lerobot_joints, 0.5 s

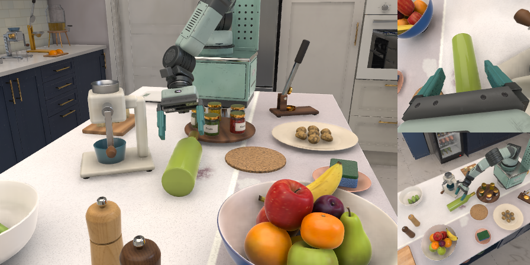R joints -31 60 -38 116 142 51 58, 563 22 113, 67 24 -70, 18 -97 -16, 94. Camera 1406 313 434, -90 -26 -34, -28 96 -1
{"j1.pos": -30.7, "j2.pos": 60.4, "j3.pos": -38.0, "j4.pos": 116.5, "j5.pos": 141.7, "j6.pos": 50.6, "j7.pos": 58.0, "grip.pos": 100}

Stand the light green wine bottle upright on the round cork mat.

{"j1.pos": -30.0, "j2.pos": 68.3, "j3.pos": -35.0, "j4.pos": 112.4, "j5.pos": 149.6, "j6.pos": 53.3, "j7.pos": 54.9, "grip.pos": 100}
